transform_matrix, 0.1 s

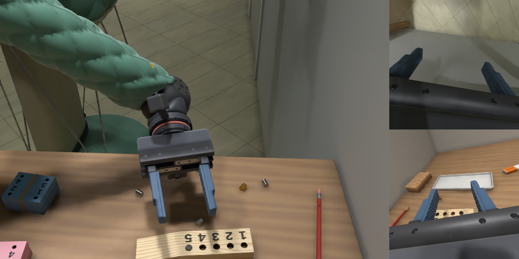R 535 -816 104, 33 -92 -22, -94 -34 0, 59. L 538 -76 310, 0 0 -100, 0 100 0, 110. Camera 611 -1188 564, -13 76 -64, 99 15 -1
right matrix: 0.072 -0.941 0.332 0.535 -0.204 -0.340 -0.918 -0.816 0.976 -0.001 -0.216 0.104; gripper: 0.059
left matrix: -1.000 -0.002 -0.003 0.538 -0.002 1.000 0.002 -0.076 0.003 0.002 -1.000 0.310; gripper: 0.110

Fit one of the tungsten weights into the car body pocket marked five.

right matrix: 0.073 -0.941 0.330 0.535 -0.205 -0.338 -0.918 -0.816 0.976 -0.001 -0.218 0.121
left matrix: -1.000 -0.002 -0.002 0.538 -0.002 1.000 0.001 -0.076 0.002 0.001 -1.000 0.310
